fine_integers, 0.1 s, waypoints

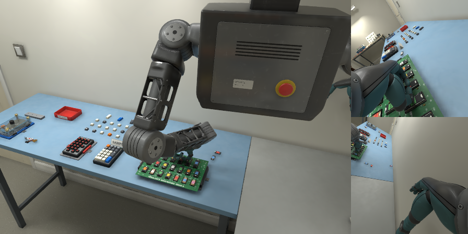R 352 -381 307, 1 0 -100, 64 77 0, 96, tips 15 -12 123, 21 106 124, 4 106 125, -13 107 122. L 162 248 21, 1 0 -100, -13 -99 0, 0, tips 17 -36 105, 20 -52 103, 7 -43 69, -10 -40 61. Base. Camera -721 81 803, 83 19 -52, 23 -97 1
35244,-38146,30688,10720,29414,-20,9600,1494,-1203,12307,2111,10564,12424,395,10632,12533,-1254,10668,12163,16215,24790,2071,31326,-1985,97,0,1673,-3599,10495,1981,-5160,10298,684,-4329,6919,-982,-4047,6086,0,0,0

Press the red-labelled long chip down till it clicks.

35198,-38227,30728,10859,29355,-13,9600,1492,-1200,12307,2112,10562,12425,393,10631,12533,-1256,10666,12164,16733,24705,3671,31329,-1967,61,673,1674,-2799,10695,1681,-6660,10798,584,-4229,7219,-982,-4047,6486,0,15,5
